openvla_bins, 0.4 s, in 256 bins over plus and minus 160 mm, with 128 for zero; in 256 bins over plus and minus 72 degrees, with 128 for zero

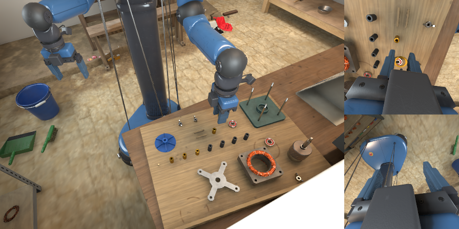R -385 -153 755, 6 62 79, -100 6 3, 94. L 165 4 680, 6 62 79, -23 -76 61, 31. Base. Camera 635, -6 -61 -79

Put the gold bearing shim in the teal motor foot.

128 128 128 128 128 128 255 151 113 124 128 128 128 78 128 128 128
